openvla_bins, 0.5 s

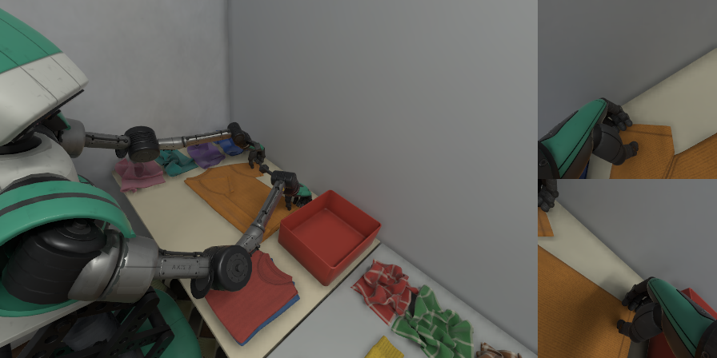R 92 99 982, -7 77 63, 68 -43 60, 25, tips 15 27 124, 21 67 125, 4 67 125, -12 67 122, -28 69 109. L -58 -67 1166, -7 77 63, -67 43 -60, 28, tips 15 -25 124, 21 -68 125, 4 -68 125, -13 -69 122, -28 -71 109. Base. Camera 707, 8 -77 -63

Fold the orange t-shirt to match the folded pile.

127 129 128 135 132 124 39 128 136 126 128 124 127 128 126 127 128 123 128 128 124 128 127 129 127 134 132 124 39 128 117 125 128 134 127 128 131 127 128 132 128 128 133 128 128 128 128
